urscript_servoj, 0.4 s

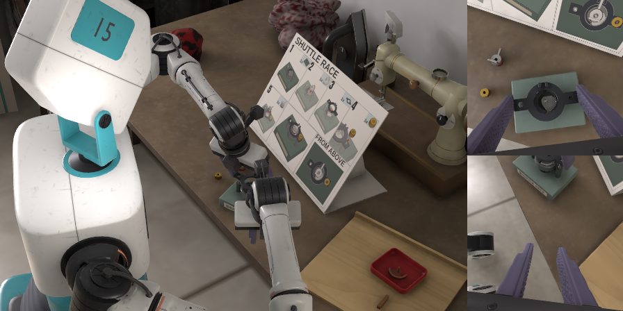R joints 74 30 -70 116 -101 81 7, 405 15 111, 12 43 -90, 97 -26 0, 37. L joints 93 46 -95 124 68 -98 -62, 442 232 86, 31 27 -91, 65 -76 0, 96. Torso joints 266. Camera 71 -966 1189, 20 75 -63, 97 -26 0
servoj([1.2876, 0.5183, -1.2176, 2.0259, -1.7671, 1.4092, 0.1282]) # right
rq_move(181) # right
servoj([1.6156, 0.8052, -1.6551, 2.1692, 1.1898, -1.7179, -1.0820]) # left
rq_move(64) # left
set_torso([0.266])

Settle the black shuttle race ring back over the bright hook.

servoj([1.2886, 0.5271, -1.2158, 2.0298, -1.7575, 1.4178, 0.1254]) # right
servoj([1.6135, 0.8076, -1.6561, 2.1708, 1.1869, -1.7164, -1.0826]) # left
rq_move(84) # left
